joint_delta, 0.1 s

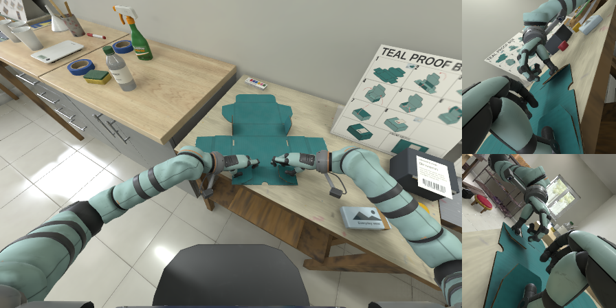R joints 13 49 -15 118 109 -60 -33, 403 -154 27, 15 44 -88, 28 84 47, 23, tips 13 13 90, 14 62 91, 5 36 62. L joints 38 32 -48 113 65 -47 3, 401 -55 16, 14 -43 -89, -27 85 -45, 21, tips 15 -16 90, 14 -63 92, 5 -37 62. Torso joints 230. Base. Head 0 48. Camera 140 0 502, 56 0 -83, 0 -100 0

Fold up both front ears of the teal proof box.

R494492497488501500482499t501501500i500500500m500500500 L489497496487500530469504t502504501i500500500m500500500 B500500500 E500500
